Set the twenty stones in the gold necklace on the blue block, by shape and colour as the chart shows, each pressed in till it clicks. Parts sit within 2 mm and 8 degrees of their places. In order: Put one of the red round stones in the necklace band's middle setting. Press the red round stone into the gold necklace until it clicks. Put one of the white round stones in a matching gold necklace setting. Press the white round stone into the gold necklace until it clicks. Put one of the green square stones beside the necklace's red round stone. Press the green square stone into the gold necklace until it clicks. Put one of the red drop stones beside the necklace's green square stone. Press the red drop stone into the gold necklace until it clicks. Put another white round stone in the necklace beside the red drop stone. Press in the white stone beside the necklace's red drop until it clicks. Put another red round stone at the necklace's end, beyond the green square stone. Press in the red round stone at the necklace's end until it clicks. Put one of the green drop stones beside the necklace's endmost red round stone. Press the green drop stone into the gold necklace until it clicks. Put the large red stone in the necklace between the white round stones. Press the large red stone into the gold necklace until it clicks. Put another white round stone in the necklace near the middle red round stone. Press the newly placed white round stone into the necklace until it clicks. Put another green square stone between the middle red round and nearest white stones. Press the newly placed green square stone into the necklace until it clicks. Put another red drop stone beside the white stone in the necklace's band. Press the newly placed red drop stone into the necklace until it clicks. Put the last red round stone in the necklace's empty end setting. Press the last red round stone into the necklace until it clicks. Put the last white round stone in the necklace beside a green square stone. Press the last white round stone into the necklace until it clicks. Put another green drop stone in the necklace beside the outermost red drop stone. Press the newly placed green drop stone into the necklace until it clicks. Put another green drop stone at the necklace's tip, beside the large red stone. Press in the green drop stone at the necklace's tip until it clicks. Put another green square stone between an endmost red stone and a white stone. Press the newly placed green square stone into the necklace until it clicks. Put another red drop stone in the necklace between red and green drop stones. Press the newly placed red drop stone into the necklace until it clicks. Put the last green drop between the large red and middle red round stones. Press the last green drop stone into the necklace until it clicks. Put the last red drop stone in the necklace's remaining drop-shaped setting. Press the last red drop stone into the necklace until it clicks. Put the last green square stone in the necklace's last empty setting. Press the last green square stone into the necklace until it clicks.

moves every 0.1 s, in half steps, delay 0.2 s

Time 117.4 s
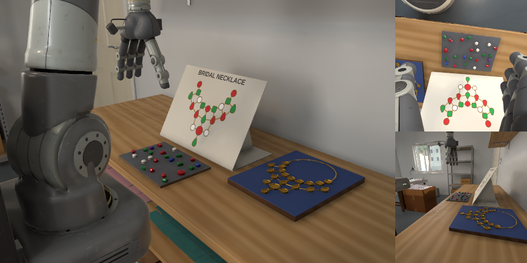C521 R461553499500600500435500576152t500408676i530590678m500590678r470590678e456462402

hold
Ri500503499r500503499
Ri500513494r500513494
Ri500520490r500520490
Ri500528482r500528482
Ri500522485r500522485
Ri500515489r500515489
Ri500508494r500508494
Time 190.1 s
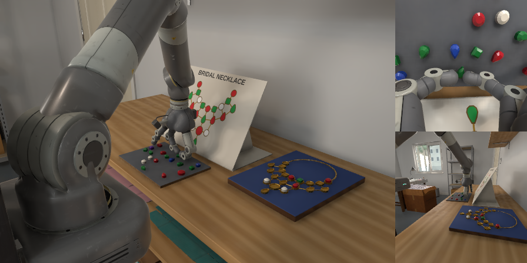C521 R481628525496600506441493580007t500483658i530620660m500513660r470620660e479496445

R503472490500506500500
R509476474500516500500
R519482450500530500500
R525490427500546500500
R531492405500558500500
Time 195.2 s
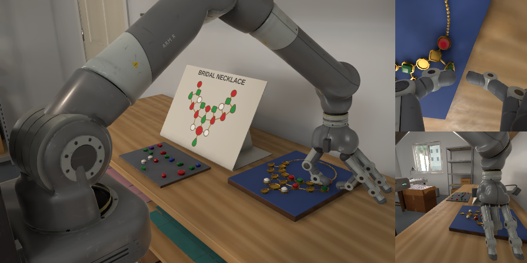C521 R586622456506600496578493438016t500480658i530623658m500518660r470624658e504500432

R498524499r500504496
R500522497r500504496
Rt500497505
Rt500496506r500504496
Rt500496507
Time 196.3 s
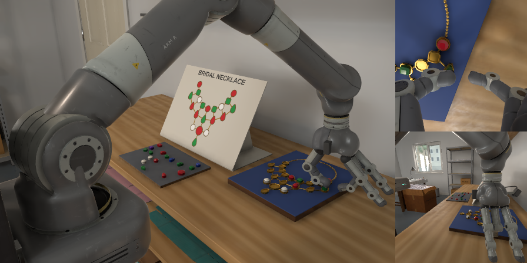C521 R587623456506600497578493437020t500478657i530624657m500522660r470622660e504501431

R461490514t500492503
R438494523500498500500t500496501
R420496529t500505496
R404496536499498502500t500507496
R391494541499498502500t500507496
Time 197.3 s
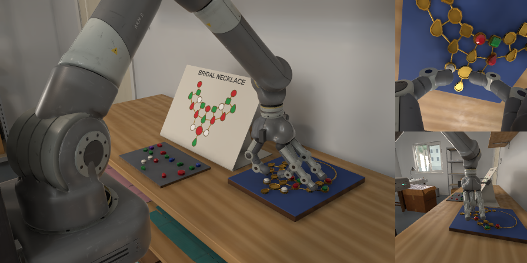C521 R546620471506600497580493440024t500476658i530624657m500522661r470622660e480486435

R388502539499498502500
R388504541499496502500
R388506541
R388506541
R391506538500498500500
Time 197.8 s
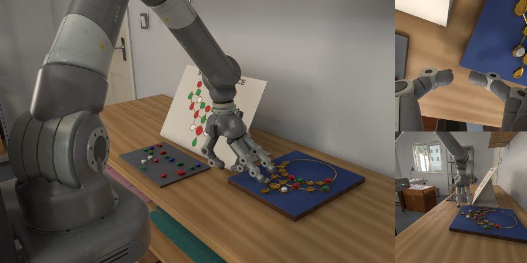C521 R518620481506600496581493442023t500476658i530624657m500522661r470622660e462481437

R399504535500496500500
R412502533
R434506525
R456510515
R478508507
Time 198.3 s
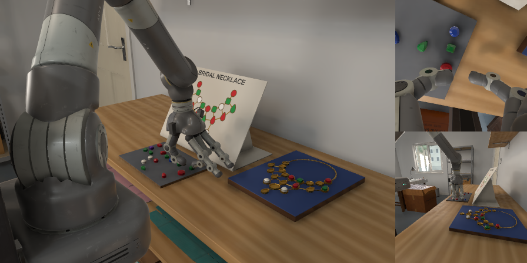C521 R488621492507600496582492443023t500476658i530624657m500522661r470622660e447480438

R493502502502498501500
R500500500
hold
hold
R500510500
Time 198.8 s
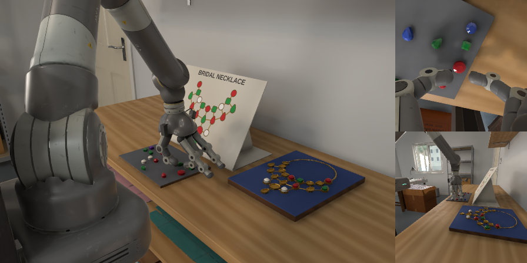C521 R484623493506600496583493444023t500476658i530624657m500522661r470622660e444481439

R499518502
R499522502
R500520500
R500514500
R500508500
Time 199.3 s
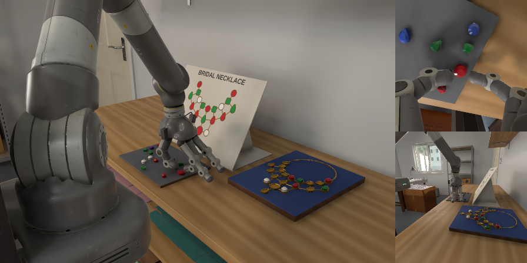C521 R484627493506600496583493444023t500476658i530624657m500522661r470622660e445483441

hold
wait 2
Rt500503500m500494500r500503497
hold
Rt500503500
Rt500504499m500494499
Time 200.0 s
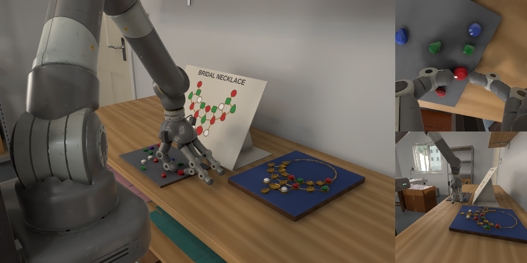C521 R484628493506600497583493444022t500476658i530624657m500522661r470622660e445484442

Rt500500498i500498501m500497498r500502498
Ri500495504r500501499
R500498500t500500499i500493505r500499500
R500494500t500502499i500495504m500497499
R500484500t500502500i500495504r500500499
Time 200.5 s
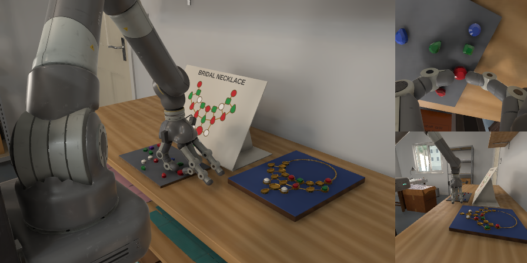C521 R484628493506600497583493444017t500477658i530621660m500517660r470620662e445484442

R500476500
R510472495
R526476488499496502500i500498502r500505496
R549484479499490502500
R573492470500486500500
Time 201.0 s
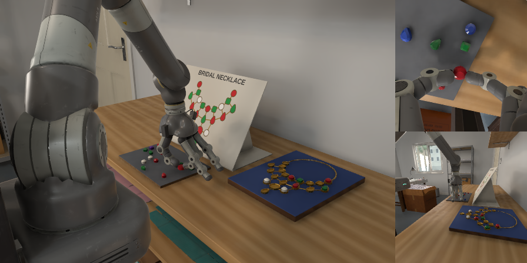C521 R485623493506600497583493445016t500477658i530615664m500517660r470614666e445481439

R591494462500484500500
R604490455500480500500
R612488451500478500500
R615492451498478499500
R614496453498480499500
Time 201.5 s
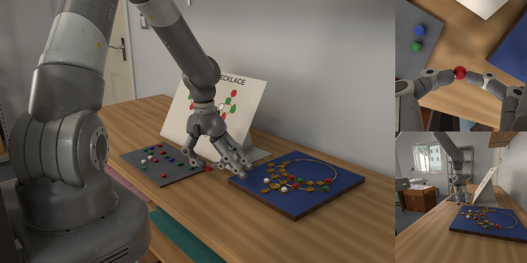C521 R508620483506600497591493458016t500477658i530614666m500517660r470616665e457479435

R612502451500480500500
R608504453501480498500
R597506457501482498500
R577504466500486500500
R556504474500490500500
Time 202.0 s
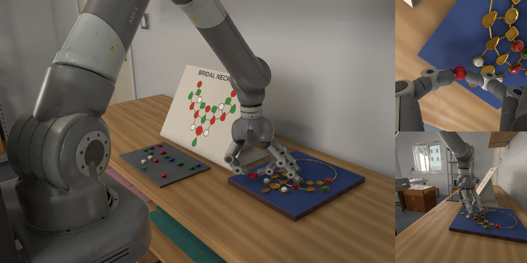C521 R539620470507600498597493478016t500477658i530614666m500517660r470616665e476481431

R534502485501494498500
hold
R503500500
R500500500498500499500
hold
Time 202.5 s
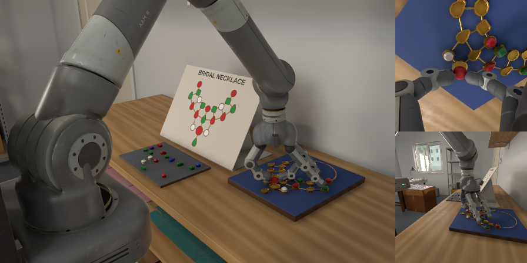C521 R550621465507600499599493484016t500477658i530614666m500517660r470616665e485483428

hold
R501508498
R501514498
R501514498
R500512500
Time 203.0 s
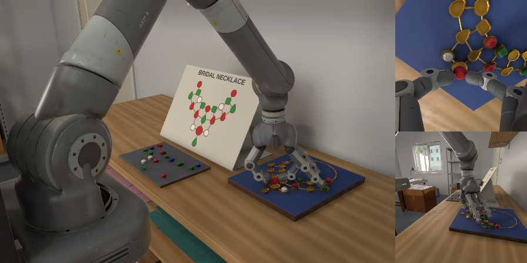C521 R550622465507600499599493484016t500477658i530614666m500517660r470616665e485483429

R500510500
R500508500
R500504500
hold
hold
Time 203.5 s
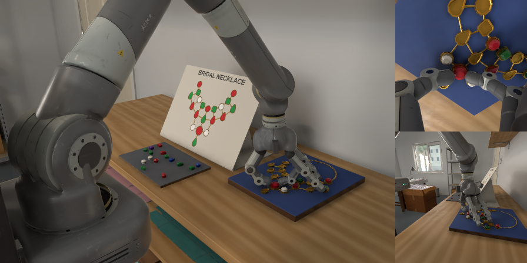C521 R550625465507600499598493484016t500477658i530614666m500517660r470616665e486485430

R500502500t500501500m500499500r500502499
Rt500500501m500499500r500501500
Rt500498500m500502500
R500500500t500497500m500503500
R500494500t500496500m500504500r500499501
R504488498t500498500i500502498m500504500r500502499
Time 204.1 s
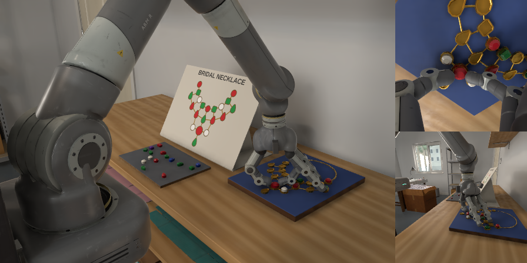C521 R550625465507600499598493484016t500477658i530614666m500517660r470617664e486485430

R515486497t500500499i500506495r500505496
R527490496t500501500i500508493r500507494
R527498496i500508494
R520504498r500505495
R508512499i500503498r500504496
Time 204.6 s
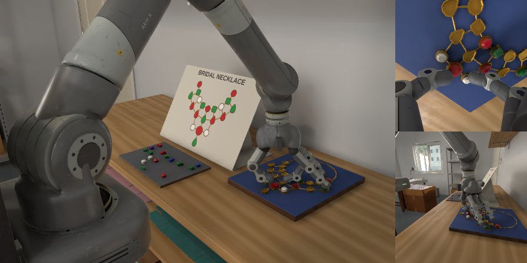C521 R553622465507600499599493484024t500475658i530619662m500522660r470619662e487485429

R500518500r500505496
R498524499
R500526500500500500500
Rr500501499
R504520498t500498505
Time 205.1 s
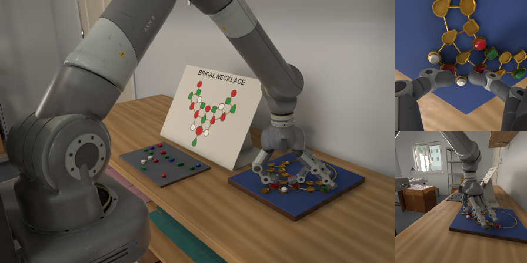C521 R555624464506600499599493484022t500477655i530624658m500522660r470623658e489487429

hold
Rt500497507
Rt500499506i500501499m500496500
R504514498t500501504
R504508498
R504500498t500497503i500501499m500499499
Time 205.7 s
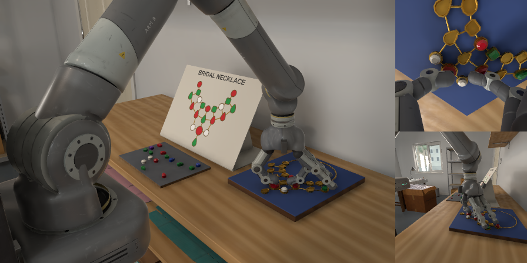C521 R555624465505600500599495485019t500478655i530624658m500520660r470625657e490487429

R503492500t500499502i500499501m500497499r500497503
R486488507t500500501i500497502r500495504
R464486517i500497503m500498499r500495504
R439490532500504497500t500503500i500502498m500501500r500502498
R418498541500506500500
